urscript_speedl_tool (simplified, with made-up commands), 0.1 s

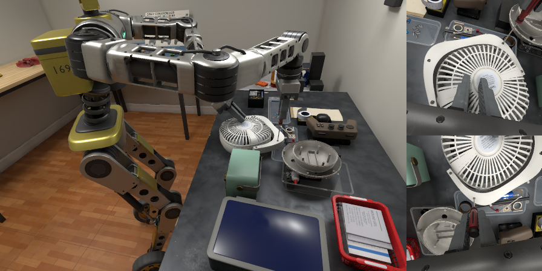R 219 366 620, -2 100 0, 14 1 99, 14. L 105 427 714, 65 73 -19, -27 -1 -96, 16. Base. Camera 1271, -5 57 82, 100 8 0

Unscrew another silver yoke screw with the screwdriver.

right: speedl(in_tool([-0.001, -0.008, -0.001, 0.02, 0.00, 2.27]), a=5)
right: rq_move(254)
left: speedl(in_tool([0.000, 0.000, 0.000, 0.00, 0.00, 0.00]), a=5)
left: rq_move(219)
set_base([0.000, 0.000, 0.00])
